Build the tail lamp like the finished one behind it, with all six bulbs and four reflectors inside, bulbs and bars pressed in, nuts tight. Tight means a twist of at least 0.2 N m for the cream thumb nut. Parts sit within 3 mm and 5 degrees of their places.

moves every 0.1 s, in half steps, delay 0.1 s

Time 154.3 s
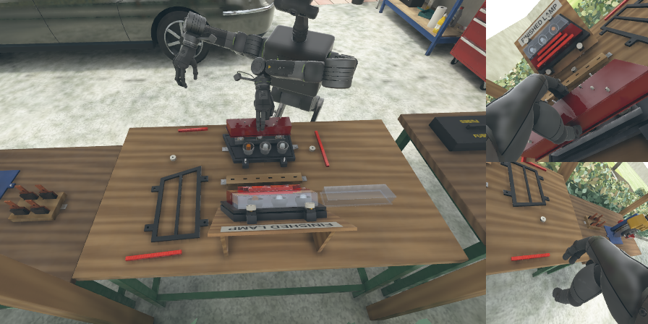C551 R441644483501600501442501419055t515512624i523581625m506581625r490541566l479539560e436626572 L517666437501598479497521598054t517487624i522419625m507419625r490457556l478458550e580606431

hold
L503496500
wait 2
L503512503499502499500e491494508
L504528504497504497500e487490512
L504540504e484498509
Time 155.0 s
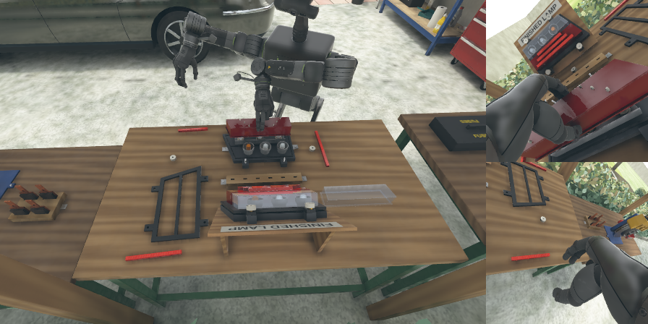C551 R441644483501600501442501419055t515512624i523581625m506581625r490541566l479539560e436626572 L517668437502598478498522598054t517487624i522419625m507419625r490457556l478458550e579605432

L503538503
L503534503494500500500
L501526504489500502500
L501520504
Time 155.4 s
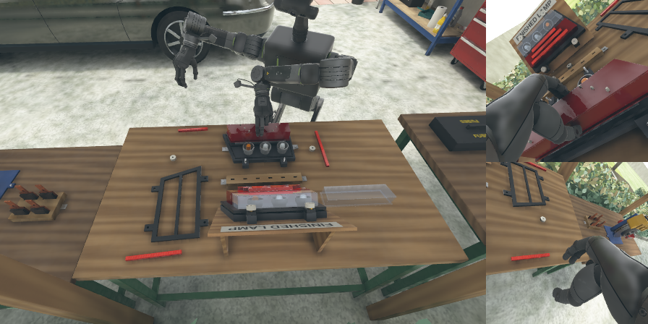C551 R441644483501600501442501419055t515512624i523581625m506581625r490541566l479539560e436626572 L517676438502597475499525597054t517487624i522419625m507419625r490457556l478458550e575607433

L500514503494500503500
L506508500
L510502502
L508500500500500497500
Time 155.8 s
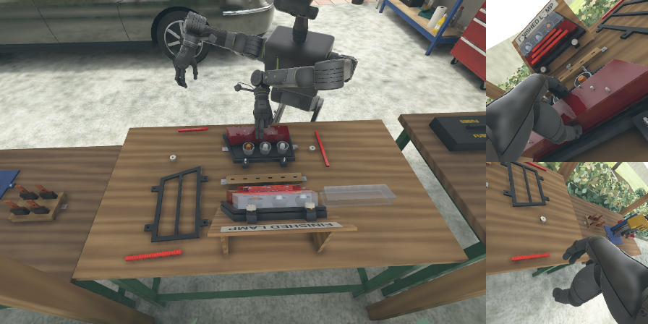C551 R441644483501600501442501419055t515512624i523581625m506581625r490541566l479539560e436626572 L517679438501596471499529596054t517487624i522419625m507419625r490457556l478458550e574608433

L504502502
L504504504500500497500
L504502507t499482498i498509499m500508498
L504498504504500499500
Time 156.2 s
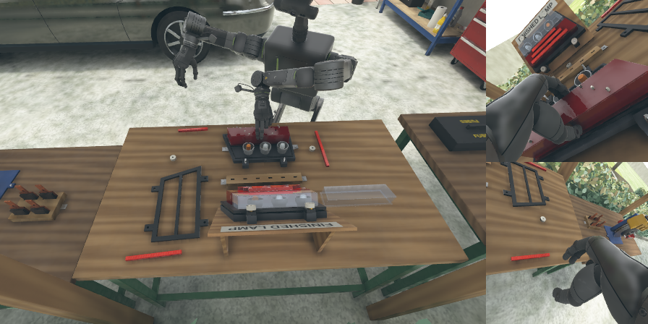C551 R441644483501600501442501419055t515512624i523581625m506581625r490541566l479539560e436626572 L517680438502596471500529596054t517487624i523418625m507419625r490457556l478458550e573609433

L504498502507500499500
L506500497508498500500
L504502496508498500500
L503500497
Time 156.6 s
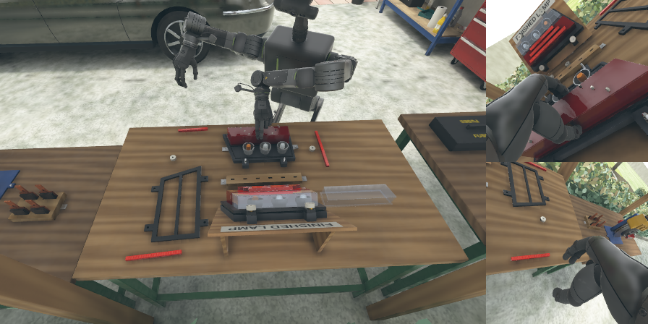C551 R441644483501600501442501419055t515512624i523581625m506581625r490541566l479539560e436626572 L517680438502597475499525597054t517487625i522419625m507419625r490457556l478458550e575609432

L502498496503500500500
hold
hold
hold
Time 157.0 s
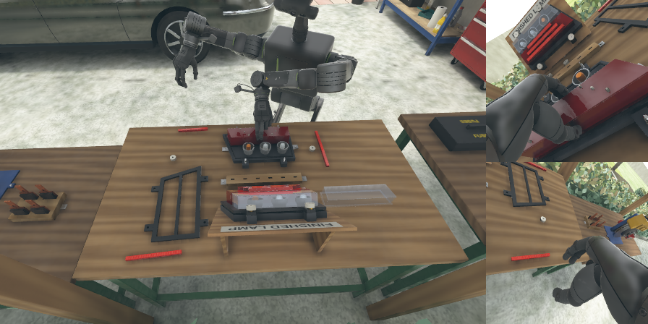C551 R441644483501600501442501419055t515512624i523581625m506581625r490541566l479539560e436626572 L517680438503597477499523597054t516488625i521419625m507419625r490457556l478458550e575610432

L503498500t500491499i500504500m500504499
Lt501500500i500500501m500501500
Lt500501500i500499500m500499500
Lt500501500i500498500m500498500
Lt500501500i500498499m500498500
Lt500502500i500497500m500497500
Lt500503500i500498500
Li500499500
Lt499501500i501500500r500500503l501502502
Lm499500500r500501504l500502505
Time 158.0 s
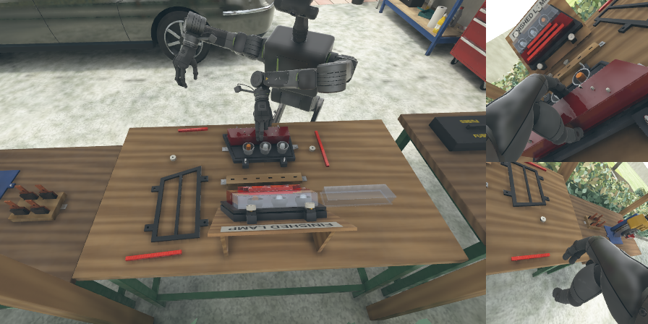C551 R441644483501600501442501419055t515512624i523581625m506581625r490541566l479539560e436626572 L517680437503597477499523597063t517492625i522415625m507415625r490457556l478458550e575610432

Li502500500r500502507l500501504
Lt499500500r500501504l500501506
Lr500500504
L503494500t499503500i500496500m500496500r500500502l501501504
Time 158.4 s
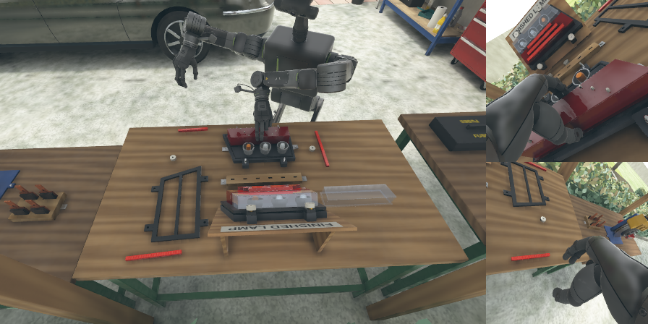C551 R441644483501600501442501419055t515512624i523581625m506581625r490541566l479539560e436626572 L517680438503597477499523597063t516493625i524415625m506415625r490459562l478461556e575610432

L503476500r500500502
L506456500500504500500r500500502e515472505
L510448496503520500500r500500502e546464494
L520452487507540499500r500501501e579470480
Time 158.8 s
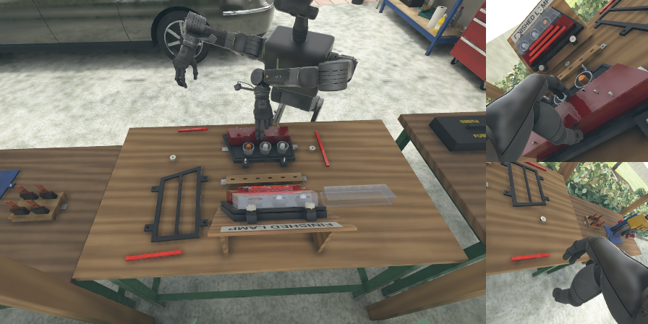C551 R441644483501600501442501419055t515512624i523581625m506581625r490541566l479539560e436626572 L517675437502597477502523597069t515495625i523411625m507411625r490459565l479461559e579605432

L538468468510558499500r500501501e626486461
L554480456511570498500e665504455
L569494445513578496500e693526462
L574496441512580495500e699542481
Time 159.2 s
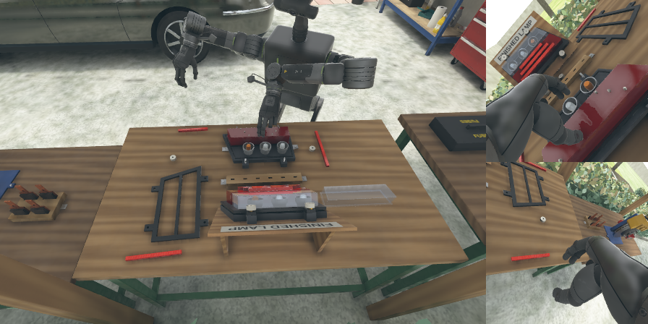C551 R441644483501600501442501419055t515512624i523581625m506581625r490541566l479539560e436626572 L524670431496599485541515590070t515495625i523411625m507411625r490460566l479461559e609606424

L575496440510576493500e684544503
L575500440509572492500e656540520
L569496442507566493500e623532528
L566498445506562495500e595534527
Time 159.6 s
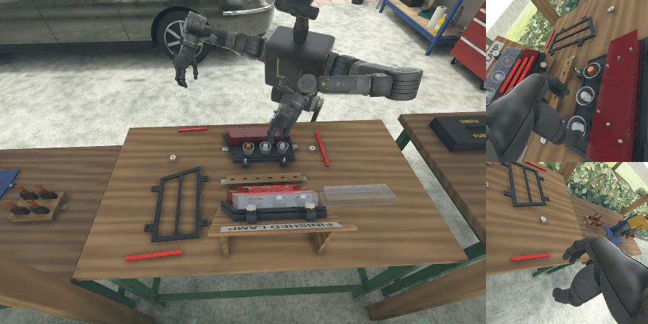C551 R441643483501600501442501419055t515512624i523581625m506581625r490541566l479539560e436626572 L539670419496600495581507559070t515495625i523411625m506411625r490460566l479461559e641613426

L563500448505560493500
L566500445502560493500e550532517
L566502445500562492500e529528508
L571502441501566489500e513528499
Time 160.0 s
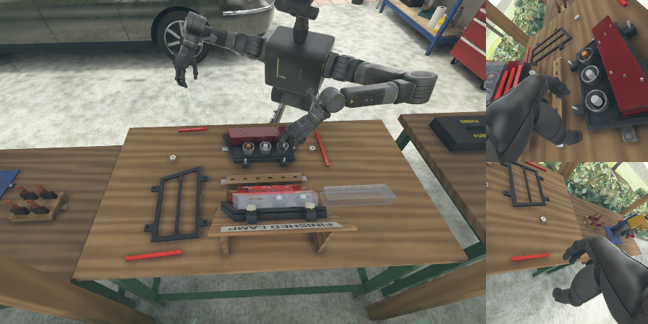C551 R441643482501600501442501419055t515512624i523581625m506581625r490541566l479539560e436626572 L551670408499600499598501522070t515495625i523411625m506411625r490460566l479461559e653620429

L578502437501572489500e498528491
L584502435501578489500e485522487
L587504432498580489500e473516482
L587504432495582488500e461508478
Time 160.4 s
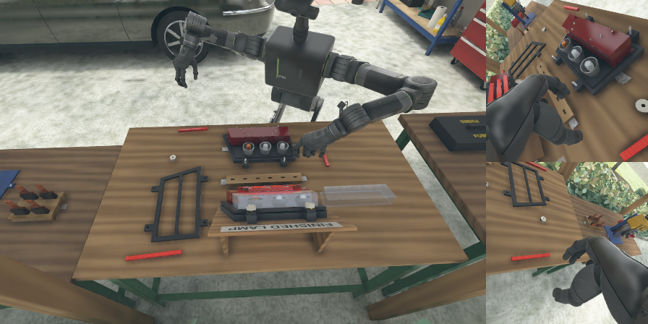C551 R441644482501600501442501419055t515512624i523581625m506581625r490541566l479539560e436626572 L567671395506600498596494473070t515495625i523411625m506411625r490460566l479461559e651624427

L588504431492582488500e454506477
L587506432492582488500e446500476
L585506433491580490500
L585506436488580490500
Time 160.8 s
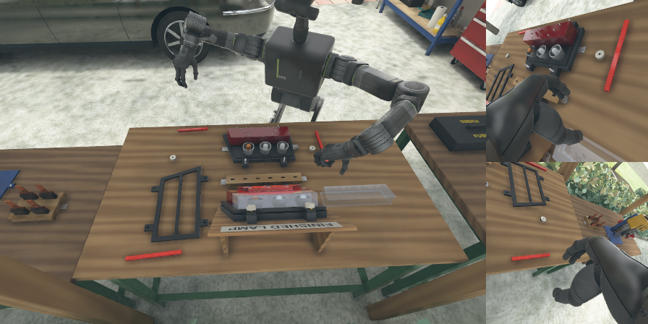C551 R441643482501600501442501419055t515512624i523581625m506581625r490541566l479539560e436626572 L585672380509599489567486427070t515495625i523411625m506411625r490460566l479461559e642625423

L582510439486580491500
L575510443488578492500
L565510449489570494500
L547508465490552495500
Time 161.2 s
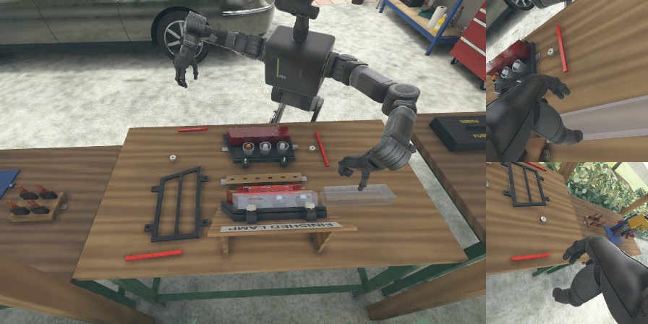C551 R441644482501600501442501419055t515512624i523581625m506581625r490541566l479539560e436626572 L600674368503598479521478405070t515495625i523411625m506411625r490460566l479461559e634626420

L525504483493528495500
L507500496
hold
hold
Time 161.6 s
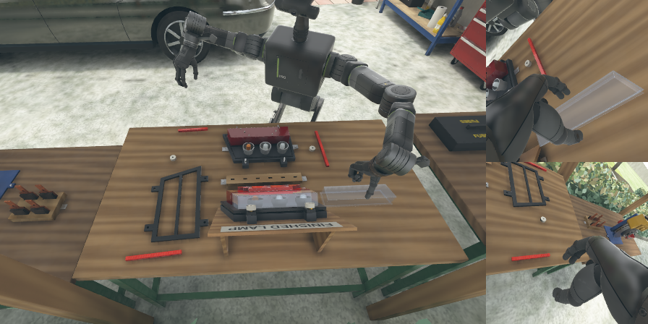C551 R441643483501600501442501419055t515512624i523581625m506581625r490541566l479539560e436626572 L604675364501597475504475403070t515495625i523411625m506411625r490460566l479461559e633626420

L500512500499500499500e499496501
L501526499
L501532499499500499500
L501530499
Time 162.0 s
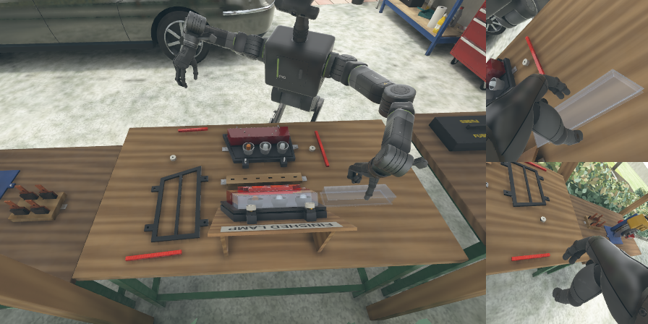C551 R441644483501600501442501419055t515512624i523581625m506581625r490541566l479539560e436626572 L604679364501597474504474403070t515495625i523411625m506411625r490460566l479461559e633627420

R501498501 L501528501
L501526501
L501516501
hold
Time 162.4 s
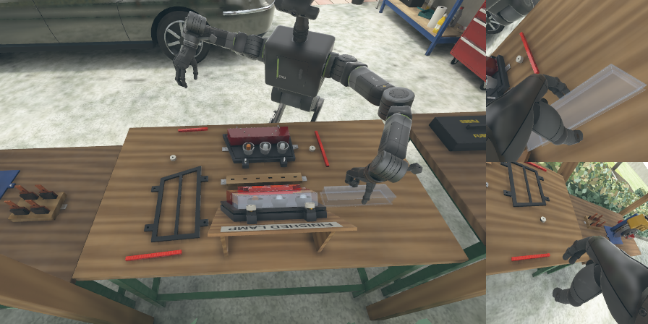C551 R441644482501600501442501419055t515512624i523581625m506581625r490541566l479539560e436626572 L604685363502597474504474404070t515495625i523411625m506411625r490460566l479461559e633630419

hold
hold
Lt500496500i500506500m500506500
Lt500490500i500512500m500511500
Lt500489500i500512500m500512500
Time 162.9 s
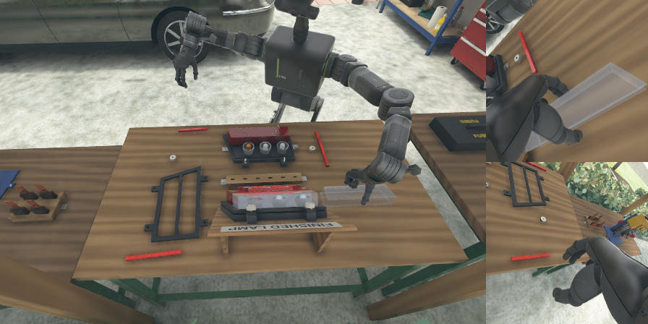C551 R441644482501600501442501419055t515512624i523581625m506581625r490541566l479539560e436626572 L604685363502597474504474404061t515492625i523416625m506416625r490460566l479461559e633630419

Lt500491500i500505500m500505500
Lt500498500i500501500m500501500
Lt501491499i500503500m500503499r500500498l500499498
Lt501484498i499507499m500507498r500500497
Lt501482498i499508499m500508498l501500497
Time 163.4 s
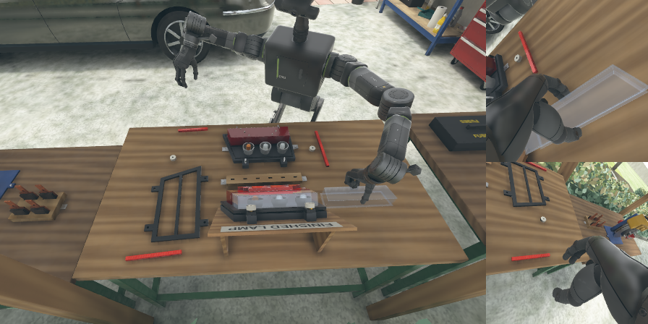C551 R441644482501600501442501419055t515512624i523581625m506581625r490541566l479539560e436626572 L604685363502597474504474403055t515489624i524419625m507419625r490460564l479461558e633630419

L500494503t501482498i499511499m499510498r500500497l501500497
L500488503r500500497
L504476510499496501500r500500497l500500498
L510464526499488501500r500500497l500500498
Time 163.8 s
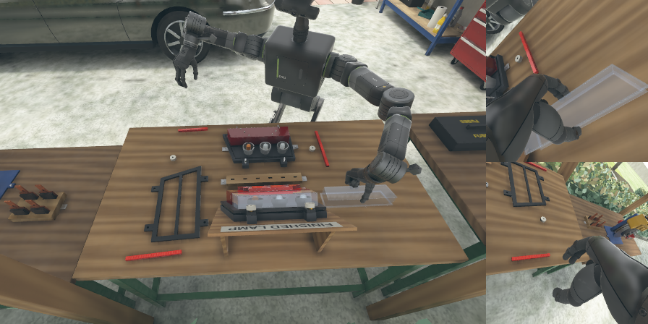C551 R441644482501600501442501419055t515512624i523581625m506581625r490541566l479539560e436626572 L604683364502597474504474404054t515489624i523420625m506420625r491460561l479461555e634629420

L512450549499472501500
L505438571500456500500r500499497l500499498
L490434582500440500500e576474539
L472438582500428500500
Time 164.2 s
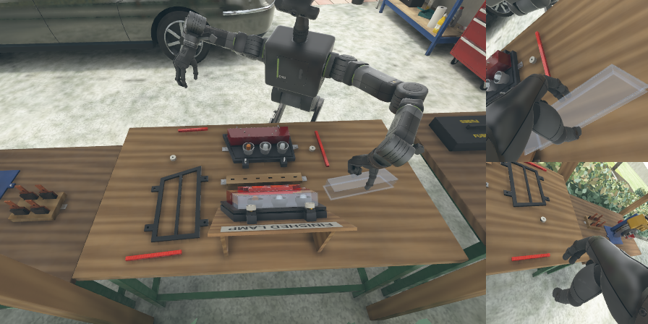C551 R441643482501600501442501419055t515512624i523581625m506581625r490541566l479539560e436626572 L605673376509596474530473409054t515489624i523420626m506420625r491459558l479460553e648625426

L454448577500422500500t500482498r499499499l500499499
L442458569501422501500
L432466562501422501500
L427470556500422503500r500499499l500499499e515486513
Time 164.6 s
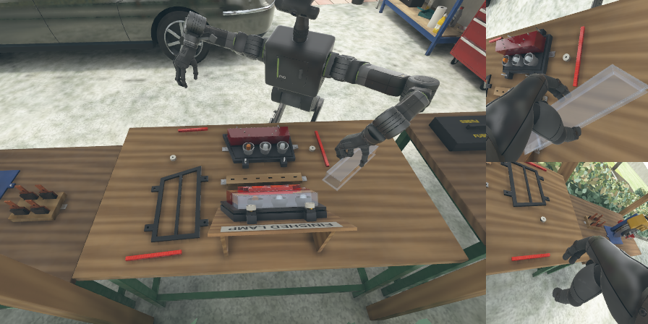C551 R441644482501600501442501419055t515512624i523581625m506581625r490541566l479539560e436626572 L595664390521596482572473436054t515488624i523420626m506420625r490459557l478459552e656623431

L421476553501420501500e507480510
L417478548500420503500e497474506
L413484544500422500500
L412484540499422501500
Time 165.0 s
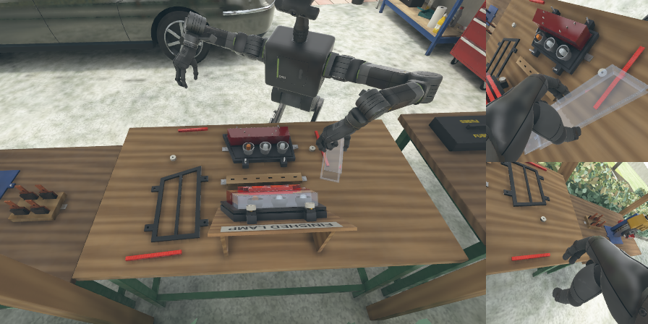C551 R441644482501600501442501419055t515512624i523581625m506581625r490541566l479539560e436626572 L579660400527596495595473482054t514488624i523420626m506420625r490458556l478458551e656618431

L410490538499422501500
L409494537500420503500
L408494535500422503500e440452487
L409498531500422503500e428444490
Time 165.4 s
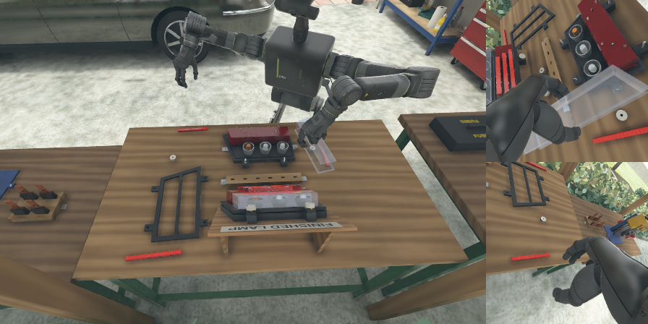C551 R441644482501600501442501419055t515512624i523581625m506581625r490541566l479539560e436626572 L561659408525596509590473533054t514488624i523420626m506420625r490458556l478458551e647611429

L409498531499422501500
L409502528501422501500
L409506528501420501500
L411508524499420501500e387454503
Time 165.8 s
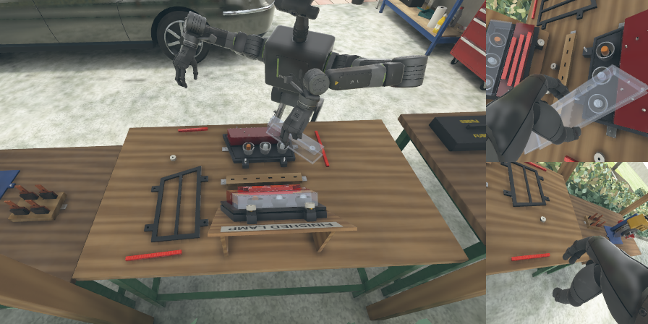C551 R441644483501600501442501419055t515512624i523581625m506581625r490541566l479539560e436626572 L542660414517596521561473575054t514488624i523420626m506420625r490458556l478458551e628601428

L413510523499420501500e379454513
L417514522499422501500e376464518
L427520521500428503500
L441528516499438501500
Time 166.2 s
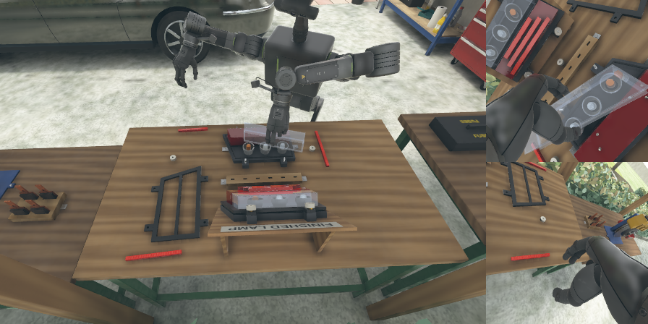C551 R441644483501600501442501419055t515512624i523581625m506581625r490541566l479539560e436626572 L525664419505597525515474595054t514488624i523420626m506420625r490458556l478458551e605593431

L464526508499458501500
L486512505499480501500
hold
L504496502
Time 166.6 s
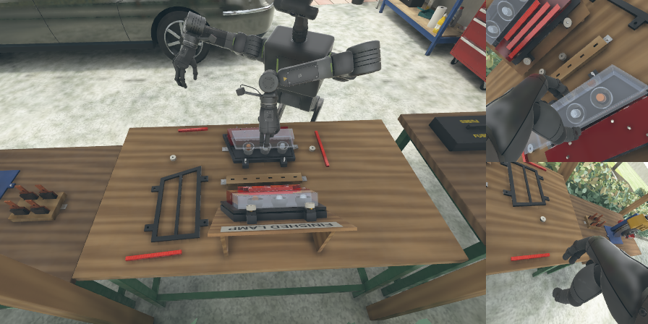C551 R441644482501600501442501419055t515512624i523581625m506581625r490541566l479539560e436626572 L520667420499597525497475597054t514488624i523420626m506420625r490458556l478458551e597594432

hold
L501500499
L501510499497498503500
L503520500494496503500
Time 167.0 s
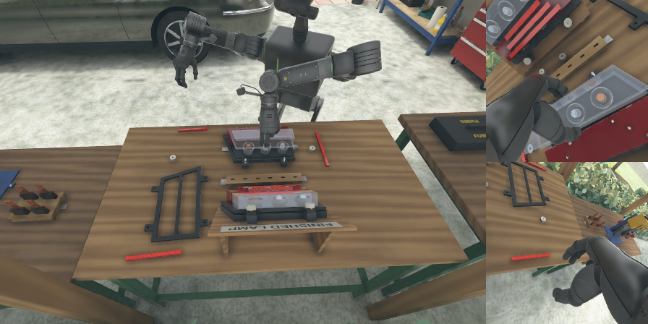C551 R441644483501600501442501419055t515512624i523581625m506581625r490541566l479539560e436626572 L519668419499597524497476597054t514488624i523420626m506420625r490458556l478458551e597594432

L503532500
L501536501e490510495
L501534499506500503500e499516490
L501526499510500505500e502520487
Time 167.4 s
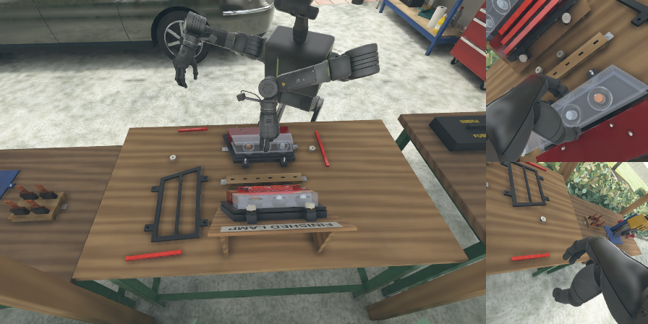C551 R441644483501600501442501419055t515512624i523581625m506581625r490541566l479539560e436626572 L519675419497597523496476597054t514488624i523420626m506420625r490458556l478458551e595596430

L503522497510498505500e505520487
L501514499506500503500e499512493
L506506500
L508500500
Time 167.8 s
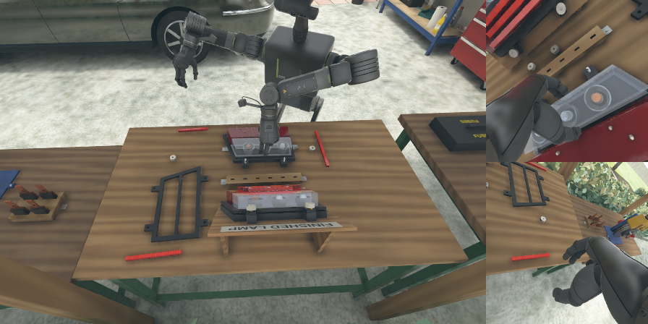C551 R441643482501600501442501419055t515512624i523581625m506581625r490541566l479539560e436626572 L519679419495596528496472596054t514488624i523420626m506420625r490458556l478458551e596599429

L507502502499500499500
L503502500500500497500t502482498m500510498r500499499
L503502497
L503500494
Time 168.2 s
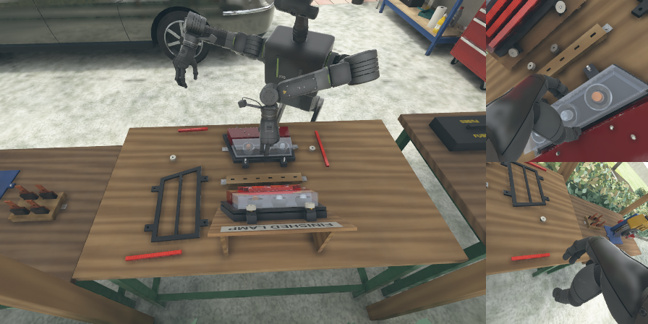C551 R441644483501600501442501419055t515512624i523581625m506581625r490541566l479539560e436626572 L520680419497596528496472596054t515489624i523420626m506420625r490457556l478458551e596600428

L504498496496500498500
L504498502493500498500
L503500503492500500500
L501500504492500500500
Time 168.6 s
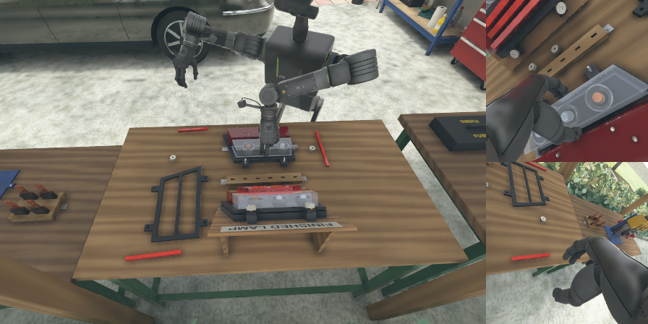C551 R441644483501600501442501419055t515512624i523581625m506581625r490541566l479539560e436626572 L520680419497597525496475597054t515489624i524420626m506420625r490457556l478458551e595599429

L501500504
L501498504
L500498503
hold
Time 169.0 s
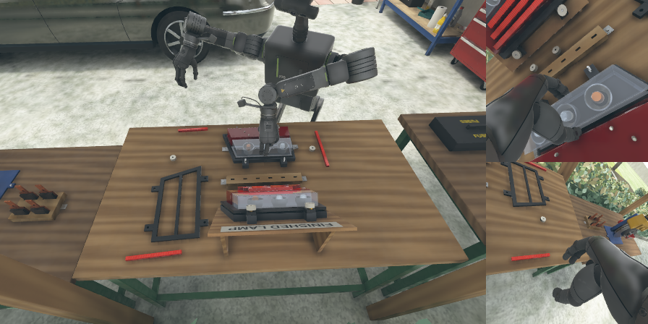C551 R441644482501600501442501419055t515512624i523581625m506581625r490541566l479539560e436626572 L520680419498597523496477597054t515489624i523420626m506420625r490457556l478458551e594598430

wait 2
Lt501491499i500505499m500504499
Lt500501500i500501500m500501500
L503498500i500499500m500499500
Lt500502500i500498500m500499500
Lt500502500i500498500m500498500
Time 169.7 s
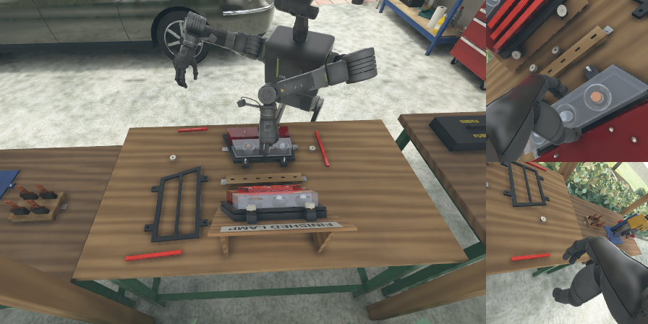C551 R441644482501600501442501419055t515512624i523581625m506581625r490541566l479539560e436626572 L519680419498597523496477597057t515491624i524419626m506419625r490457556l478458551e594598430

Lt500503500i500497500m500497500
Lt500504500m500497500
Lt500505500
Lt500505500
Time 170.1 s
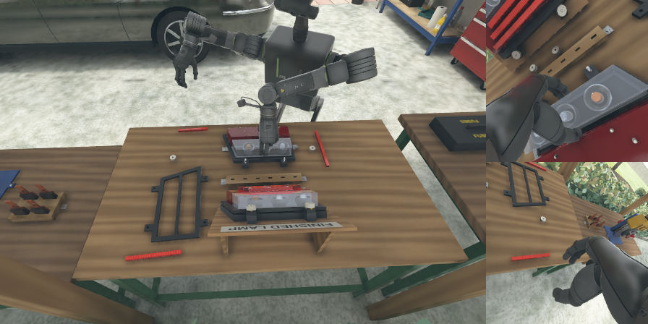C551 R441644483501600501442501419055t515512624i523581625m506581625r490541566l479539560e436626572 L519680419498597523496477597061t515491624i524416626m506416625r490457556l478458551e594598429

Lt500505500
Lt500505500
Lt500505500
L503498500
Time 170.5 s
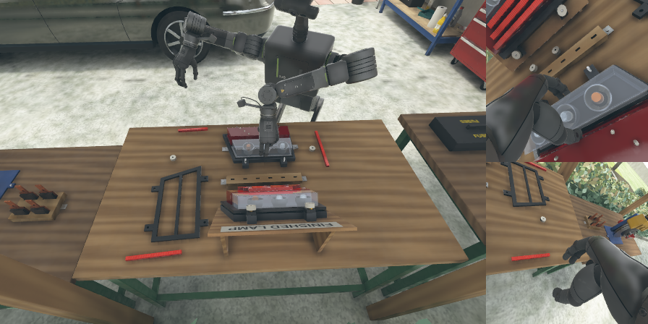C551 R441644482501600501442501419055t515512624i523581625m506581625r490541566l479539560e436626572 L519680419498597523496477597063t515493625i524416626m506415625r490457556l478458551e594598429

L503496500
L503492500
L503488500
L501476499t500502499
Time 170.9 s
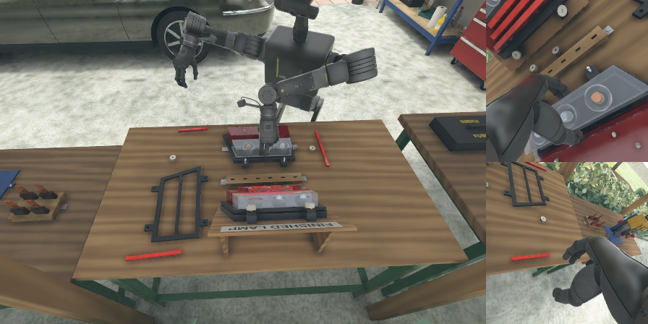C551 R441644483501600501442501419055t515512624i523581625m506581625r490541566l479539560e436626572 L519679419498597523496477597065t515496625i524416626m506415625r490457556l478458551e594598430

L503460500
L503458500
L503474500t500499500i500498500m500499500r500501501l500501501
Lt500496501r500501502
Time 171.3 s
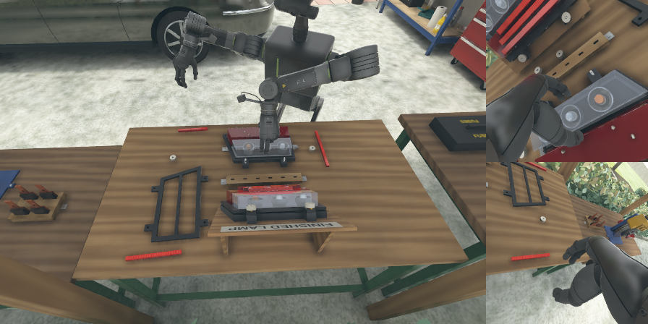C551 R441644483501600501442501419055t515512624i523581625m506581625r490541566l479539560e436626572 L520673419497597523496477597067t515497624i524416626m506415625r490457556l478458551e596596431

L503498500t500495501r500501505l501502505
Lr500501504l500501504
Lt500498500r500501507l501501506
hold
